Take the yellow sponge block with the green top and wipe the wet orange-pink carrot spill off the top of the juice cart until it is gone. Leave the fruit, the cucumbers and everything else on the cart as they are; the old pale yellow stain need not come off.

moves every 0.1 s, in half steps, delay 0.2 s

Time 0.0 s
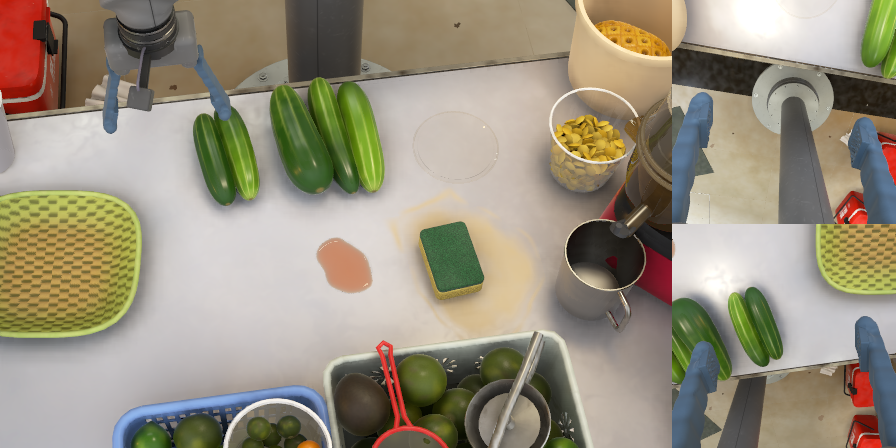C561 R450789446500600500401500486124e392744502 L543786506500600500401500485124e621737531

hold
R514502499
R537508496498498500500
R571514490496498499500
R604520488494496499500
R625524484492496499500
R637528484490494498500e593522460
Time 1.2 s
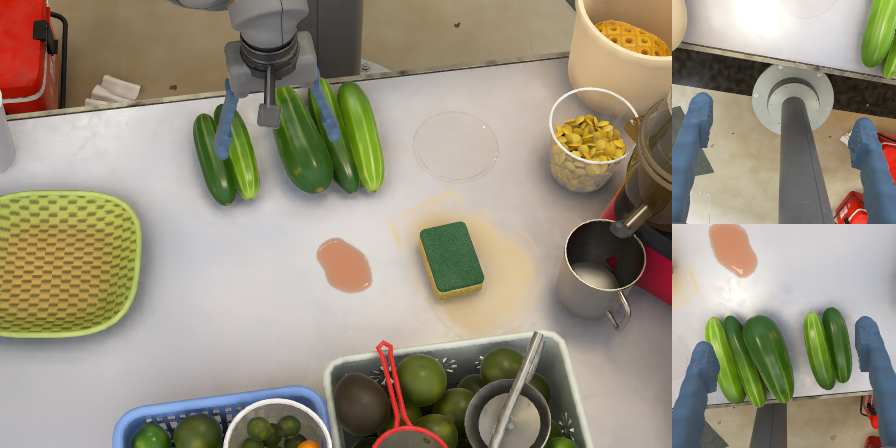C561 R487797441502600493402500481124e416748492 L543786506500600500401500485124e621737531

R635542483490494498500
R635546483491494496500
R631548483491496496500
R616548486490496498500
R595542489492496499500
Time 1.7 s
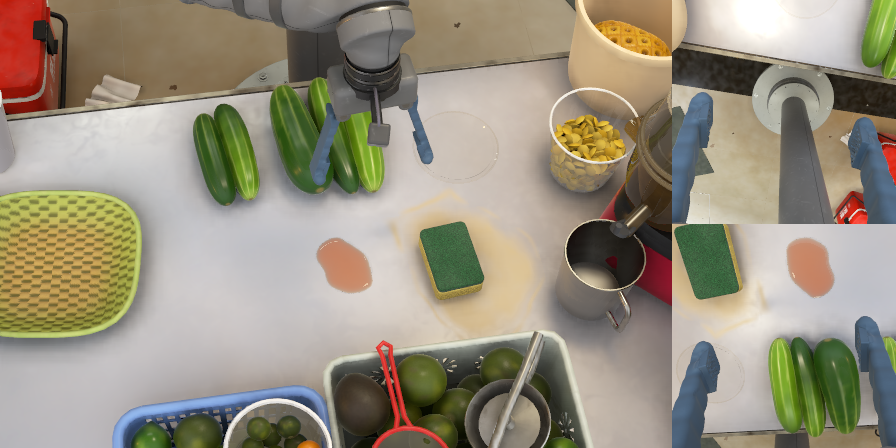C561 R517806437503599487403500477124e442753489 L543786506500600500401500485124e621737531

R563530491
R532516493
hold
hold
R500500500498500500500
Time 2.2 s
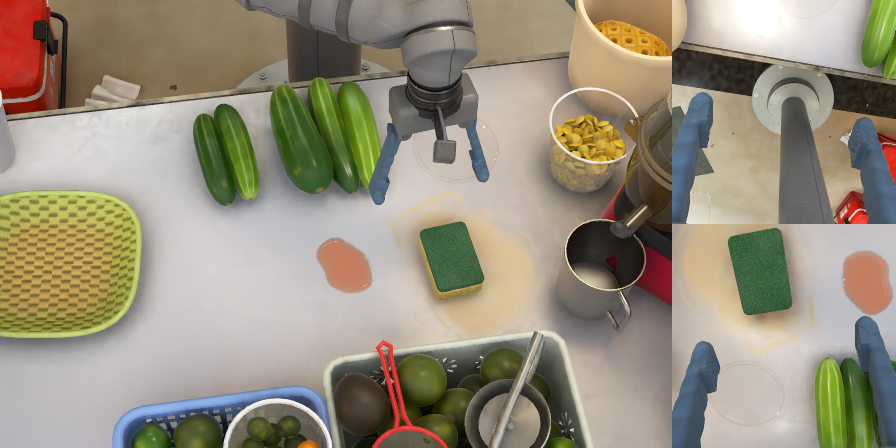C561 R533813435504599484403500475124e460757491 L543786506500600500401500485124e621737531

hold
hold
R500502498500500500496
R508516487498500500500
R517532473496500497489
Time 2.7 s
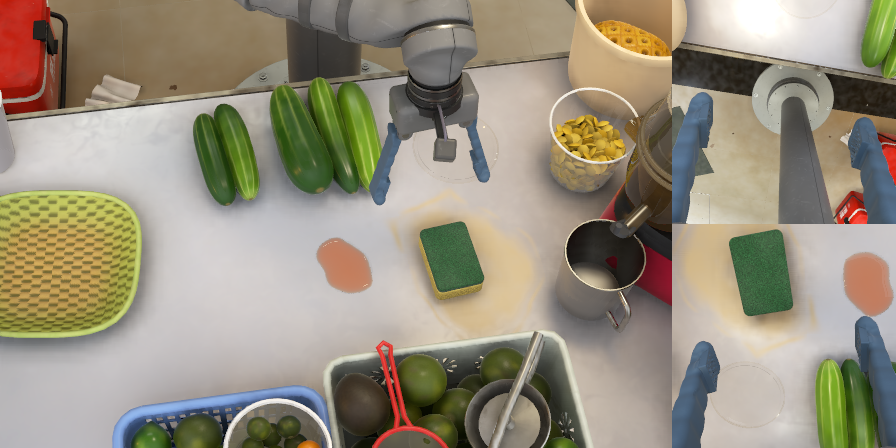C561 R533813435504599483403500475124e460757491 L543786506500600500401500485124e621737531

R526550458492500497500
R529560450492500499493
R531562453492500499500
R526560458492500499490
R518558469
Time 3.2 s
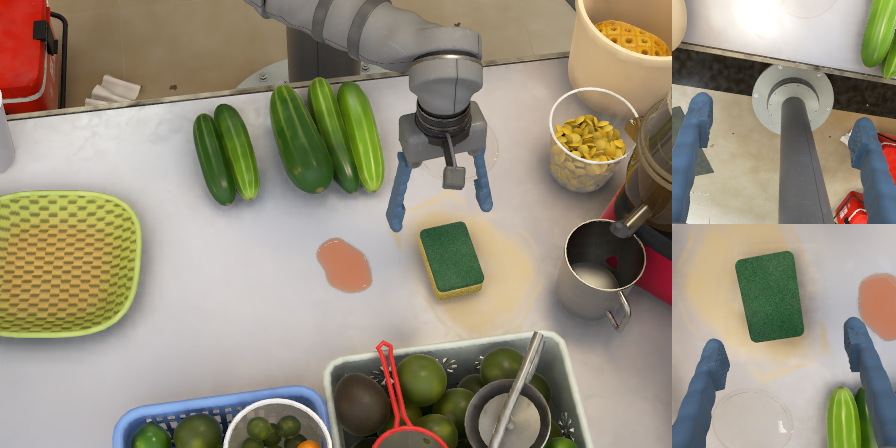C561 R537822428505598480403500475106e467760494 L543786506500600500401500485124e621737531

R512556478494500499494
R508548487
R503538492
R501526496
R500516498498500500460
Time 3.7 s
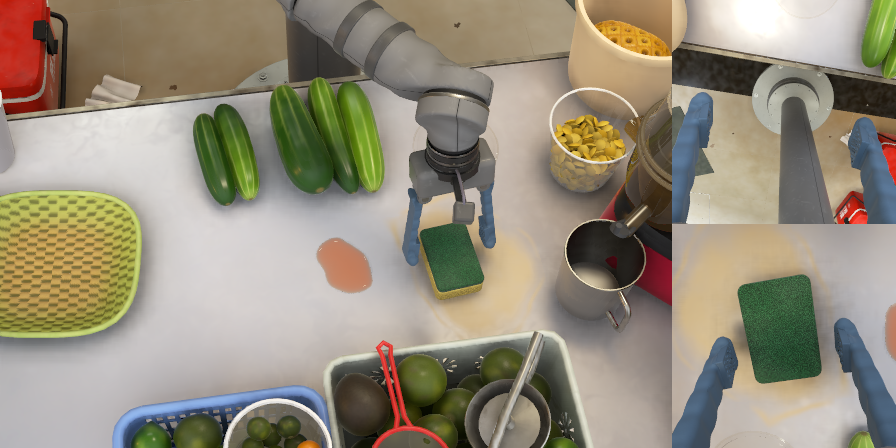C561 R541833423506597477403500475090e480763499 L543786506500600500401500485124e621737531

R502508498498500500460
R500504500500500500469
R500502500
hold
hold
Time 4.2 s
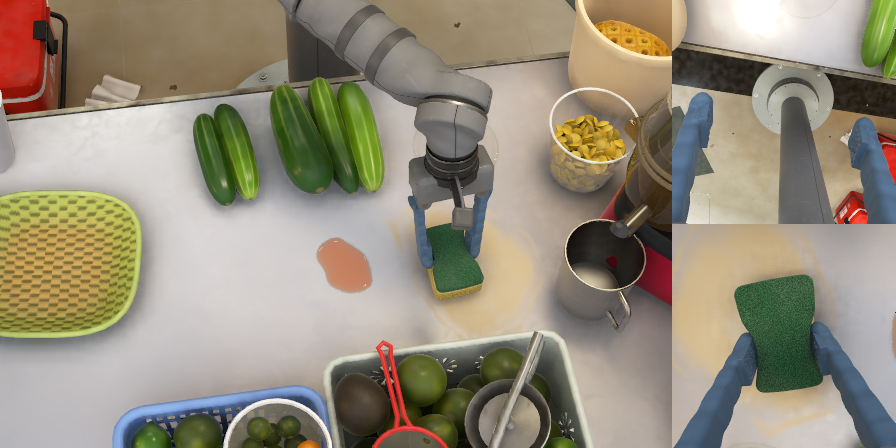C561 R540836423506597477403500475046e482765500 L543786506500600500401500485124e621737531

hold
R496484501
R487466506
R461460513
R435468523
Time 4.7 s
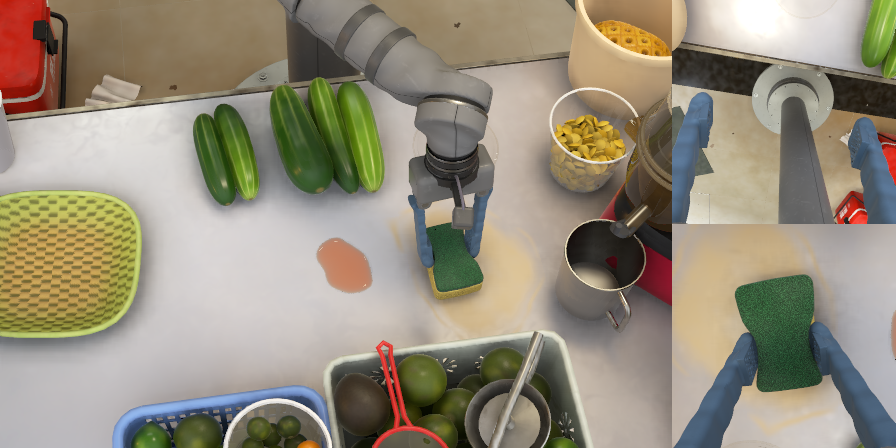C561 R540835423506597477403500475045e482765500 L543786506500600500401500485124e621737531

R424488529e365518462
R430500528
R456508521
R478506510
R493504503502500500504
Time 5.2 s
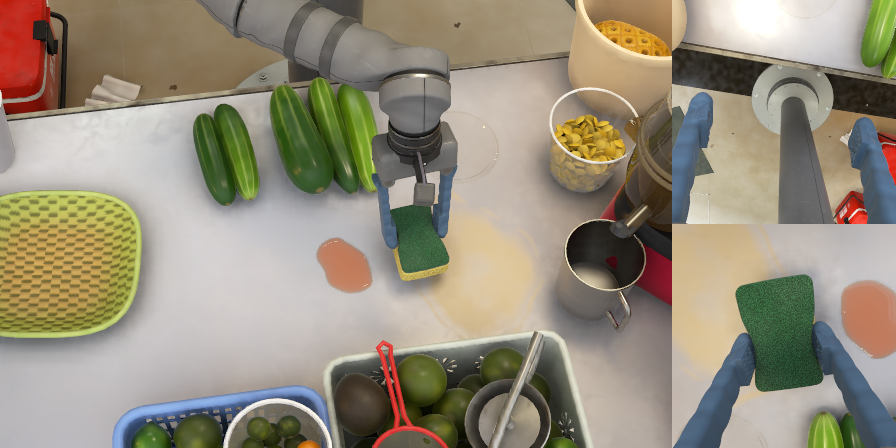C561 R528830427506597476403500475050e458767492 L543786506500600500401500486124e621737531

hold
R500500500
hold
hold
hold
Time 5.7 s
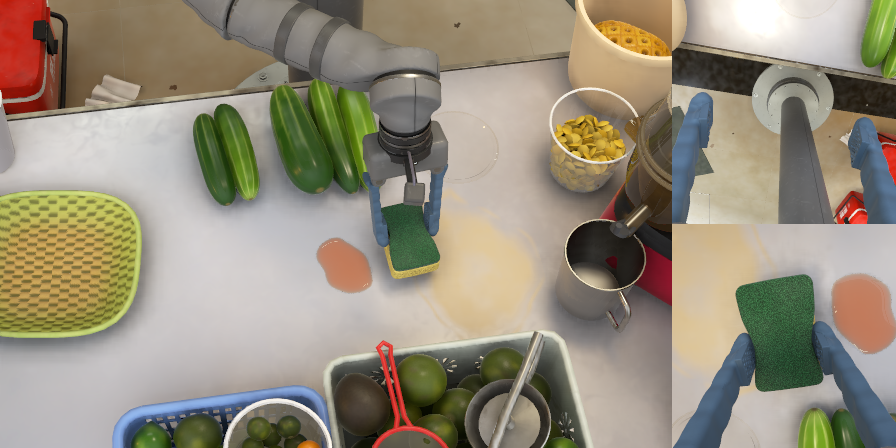C561 R526831428506597477403500475049e454768492 L543786506500600500401500485124e621737531

hold
R492516499
R484530499
R468540498
R458536499
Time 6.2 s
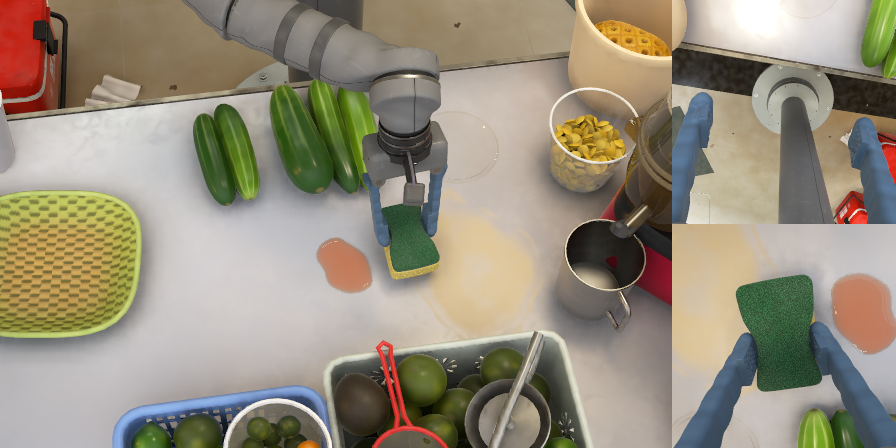C561 R526832428506597477403500476046e454768492 L543786506500600500401500485124e621737531

R447524503
R441514510
R437508513
R433508510
R426506495
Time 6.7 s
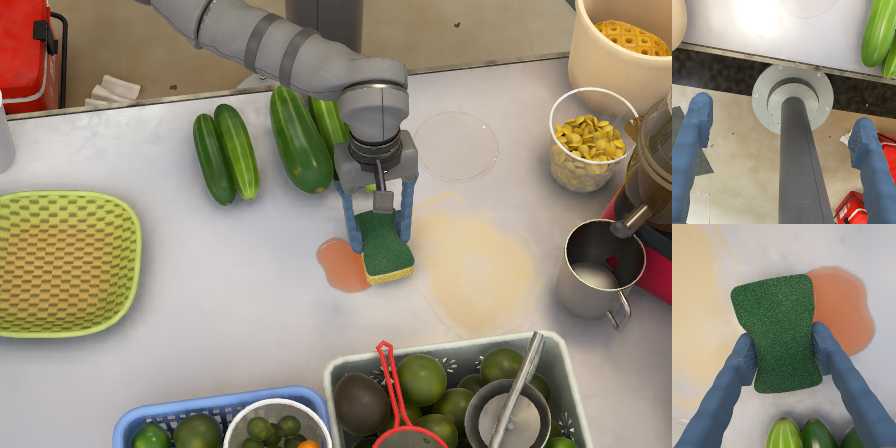C561 R516837429506597476403500475046e444772492 L543786506500600500401500485124e621737531

R417506473
R417506451
R428506434
R452506428
R478504431
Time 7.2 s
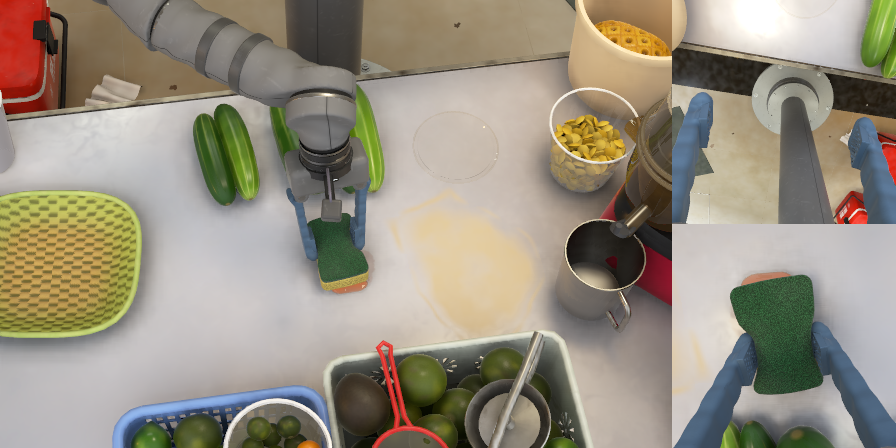C561 R500837425506597477403501475046e432773492 L543786506500600500401500485124e621737531

R511504449
R540504469
R565504497
R581504523
R583504549
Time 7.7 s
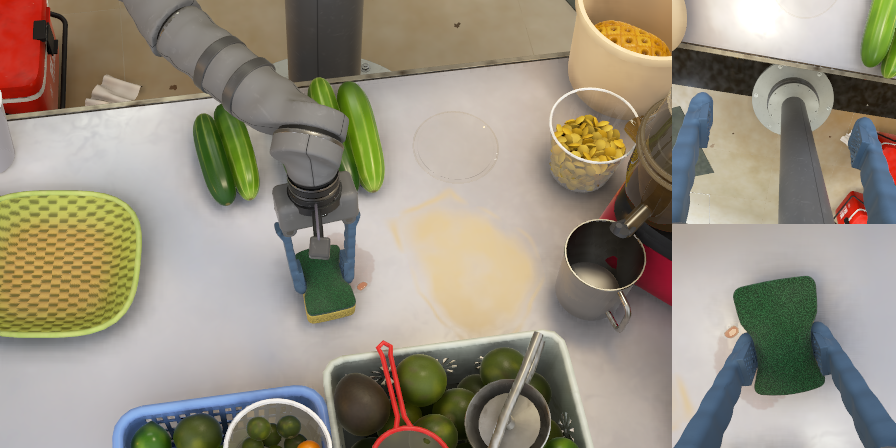C561 R500837413506597477403500476046e439771491 L543786506500600500401500486124e621737531

R574504566e510504502
R550504572
R522504571
R488506555
R460506533
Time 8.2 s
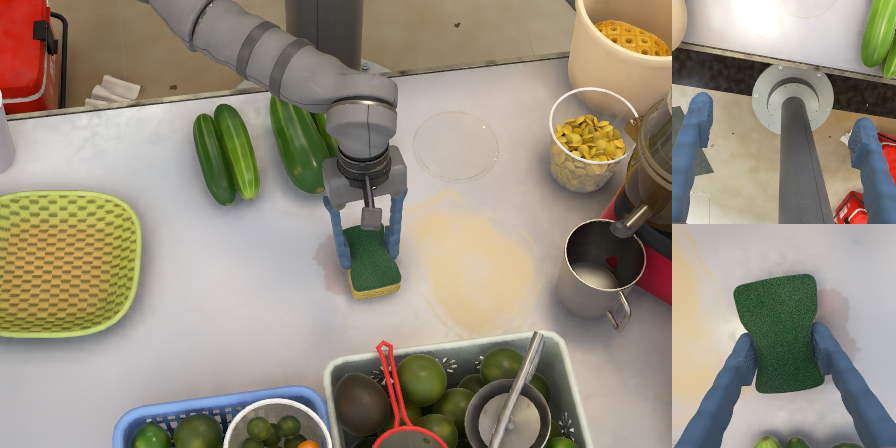C561 R514837424505597476403499476046e445772491 L543786506500600500401500485124e621737531

R435506503
R419506477
R417506453
R426504436
R452504428
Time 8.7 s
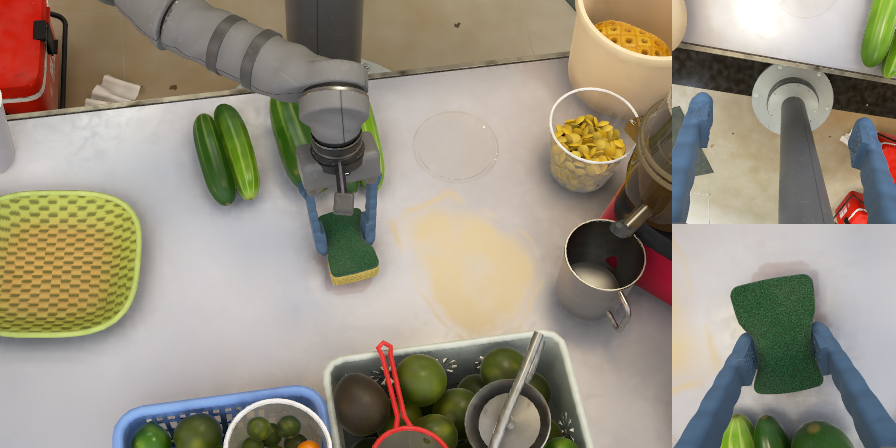C561 R504837427506597477403500475046e433773492 L543786506500600500401500485124e621737531

R478504431
R513504448
R540504469
R567504492
R585504511
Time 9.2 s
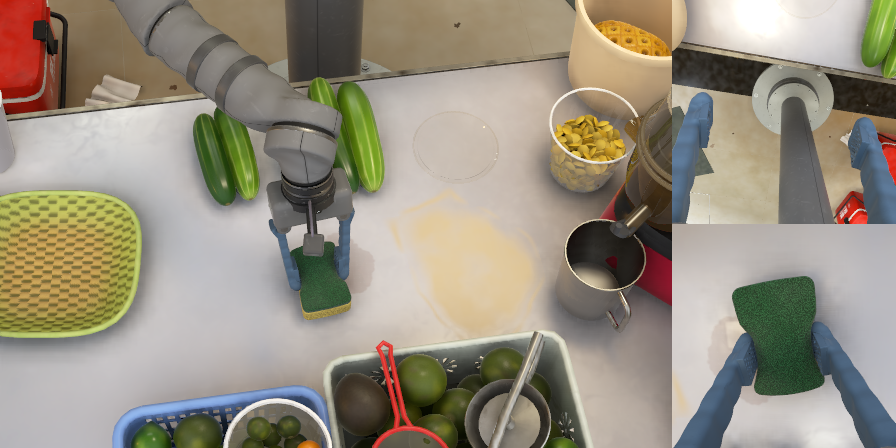C561 R497837414506597478403500475046e436772491 L543786506500600500401500486124e621737531

R593502523
R595500527
R591490526
R587482526
R581472525
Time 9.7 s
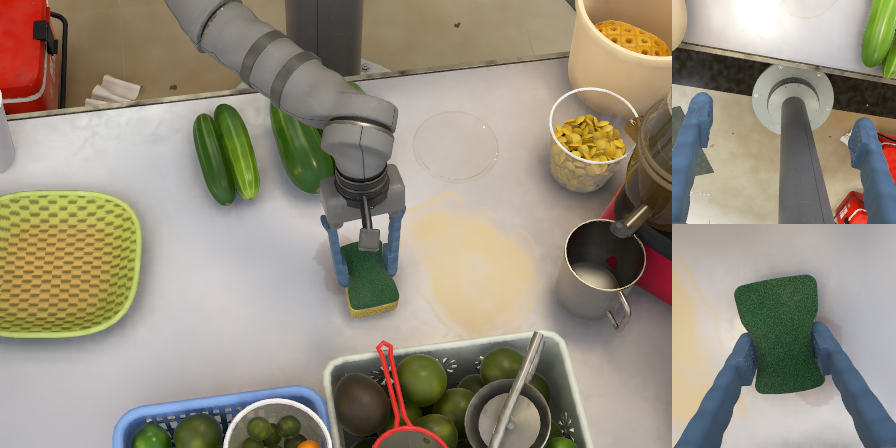C561 R515837417505597477403500476046e452771492 L543786506500600500401500485124e621737531

R573468521
R564466517
R552470515
R535480510
hold
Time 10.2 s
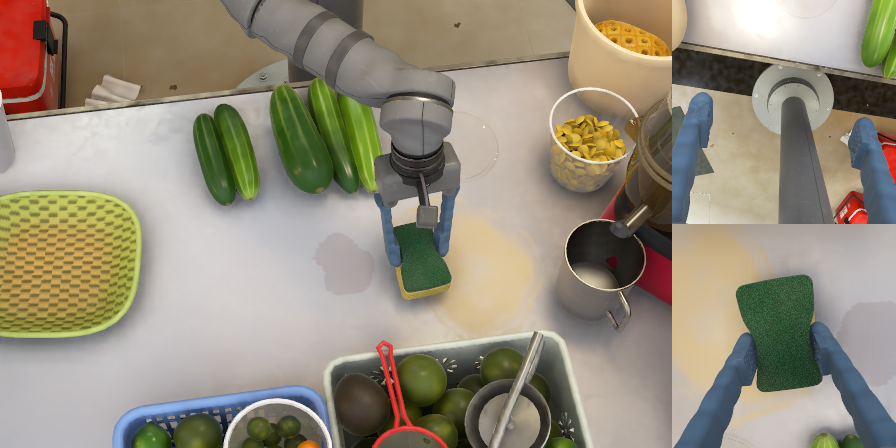C561 R531831421506597477403500476046e466767494 L543786506500600500401500485124e621737531

hold
hold
R516498501
R530502501
R538514503
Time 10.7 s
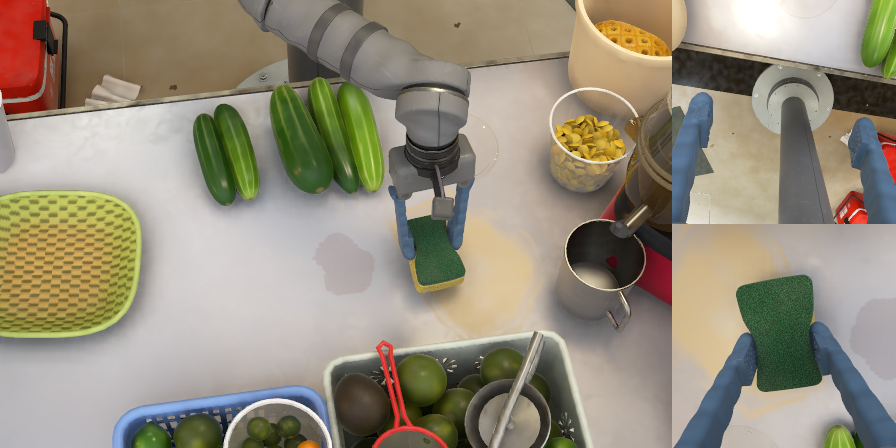C561 R534829422506597477403500476046e470765495 L543786506500600500401500486124e621737531

R532530502
R520538500
R510536500
R504524499498500500500
hold
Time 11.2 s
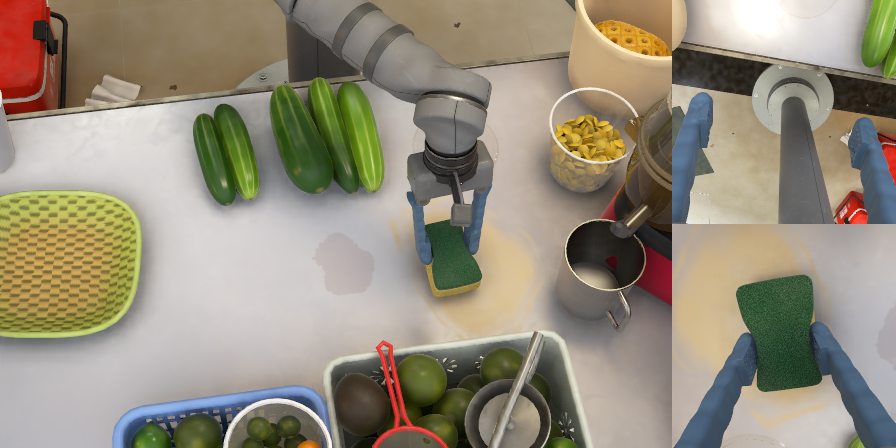C561 R540834423506597477403500475046e480764499 L543786506500600500401500485124e621737531

hold
hold
R500502500500500500540
R500502500500500500540
R500502500500500500540
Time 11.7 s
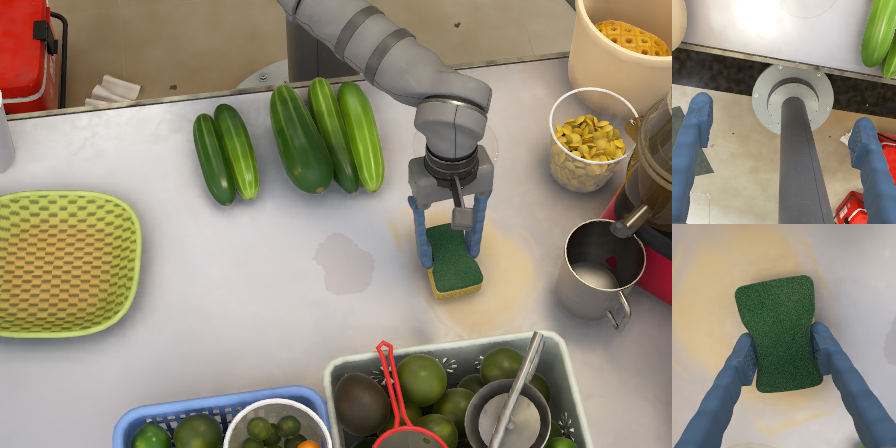C561 R540836422506597476403500476046e481765500 L543786506500600500401500485124e621737531

R500502500500500500540
R500502500500500500540
R500500500500500500528
hold
hold
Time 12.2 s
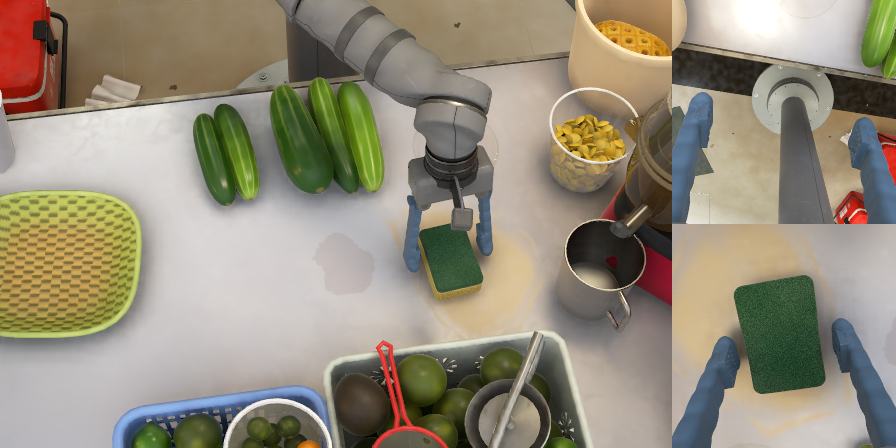C561 R540836422506597476403500476086e481766500 L543786506500600500401500485124e621737531

hold
hold
R500496500500500500504
R500480500
R500458500500500500507
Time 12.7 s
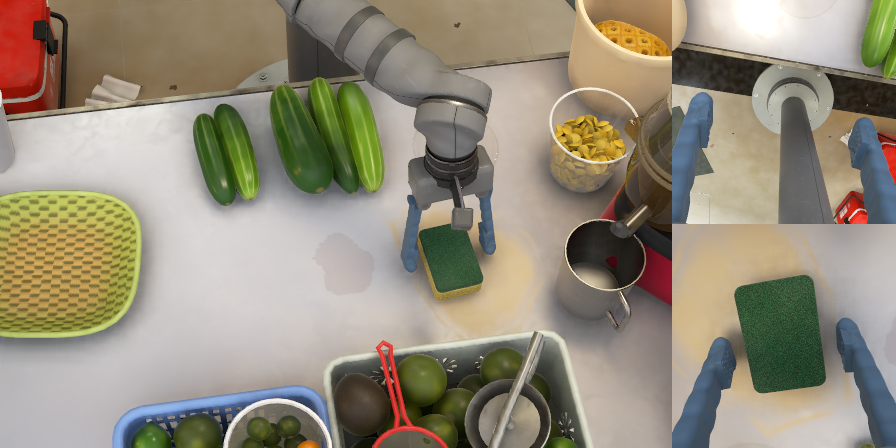C561 R540836423506597476403500476097e481766500 L543786506500600500401500485124e621737531

R497430504e471470481
R492410511500500500508e454464474
R486400524e435464468
R477400537502500500507
R469404547
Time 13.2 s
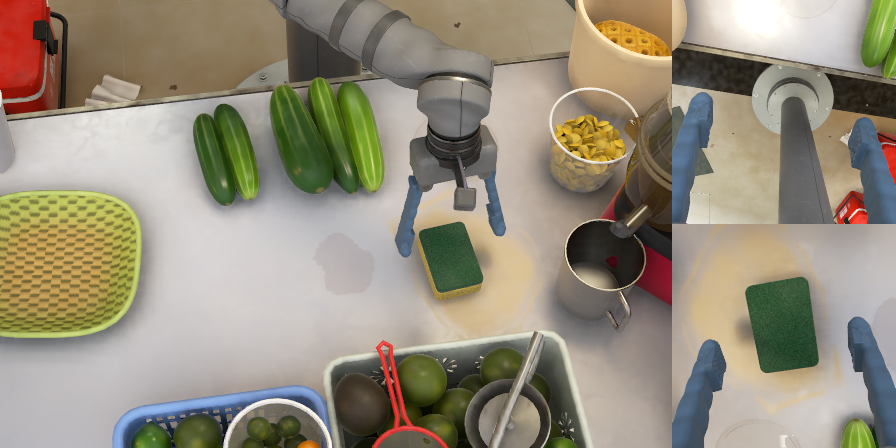C561 R540824424506597476403500476112e477762497 L543786506500600500401500485124e621737531

R467408551502500500505
R469424547
R475440538
R484466523
R492484511
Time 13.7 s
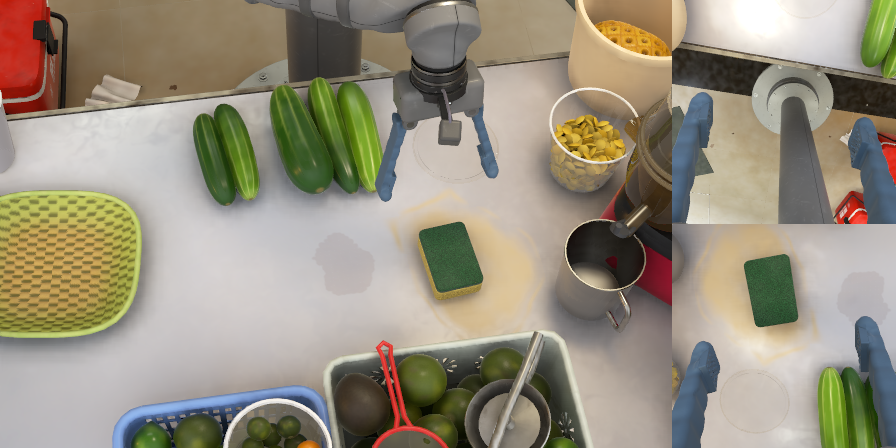C561 R534804433506597476403500476124e460755491 L543786506500600500401500486124e621737531

hold
hold
hold
hold
hold
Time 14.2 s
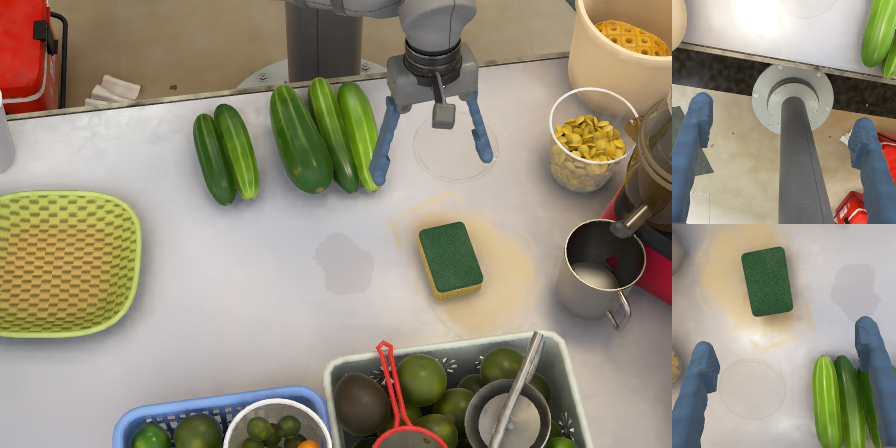C561 R532801435506597477403500476124e457753490 L543786506500600500401500485124e621737531

hold
hold
hold
hold
hold
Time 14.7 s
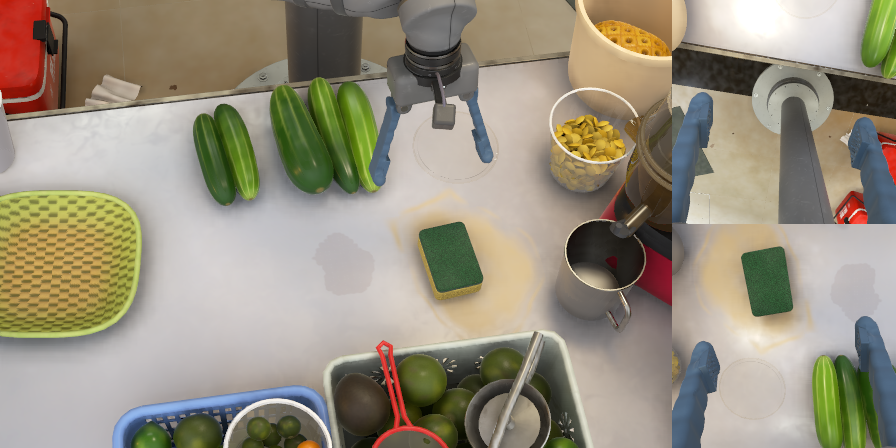C561 R532801435506597477403500476124e457753490 L543786506500600500401500485124e621737531

hold
hold
hold
hold
hold
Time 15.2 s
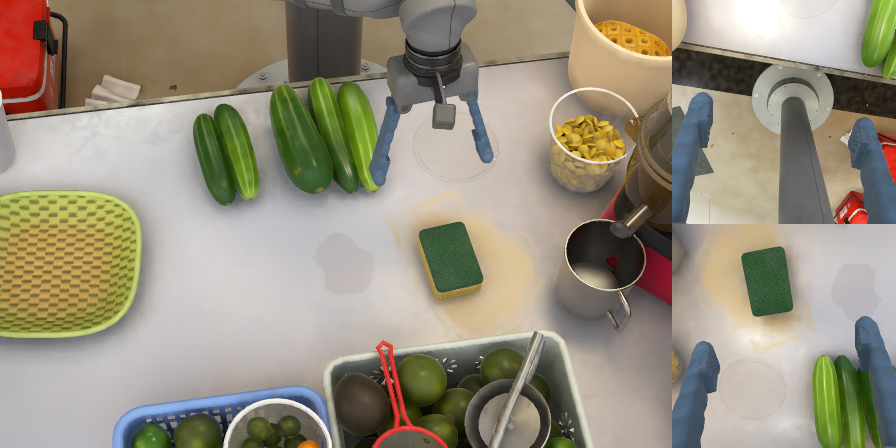C561 R532801435506597477403500476124e457753490 L543786506500600500401500485124e621737531

hold
hold
hold
hold
hold
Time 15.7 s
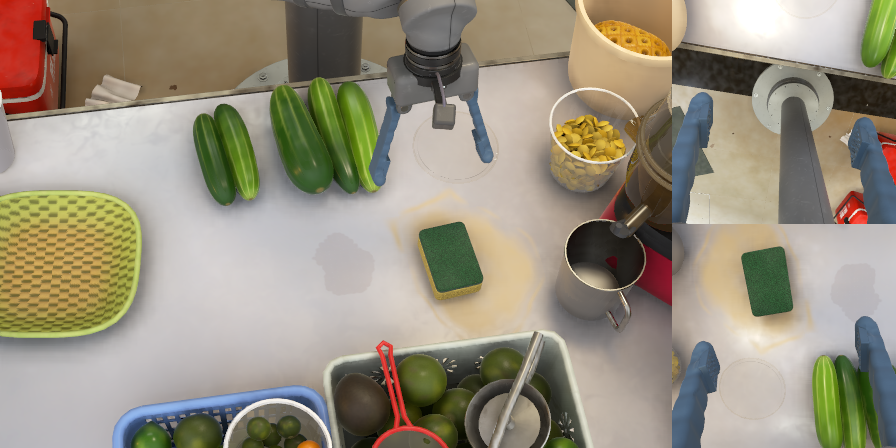C561 R532801435506597477403500476124e457753490 L543786506500600500401500485124e621737531

done
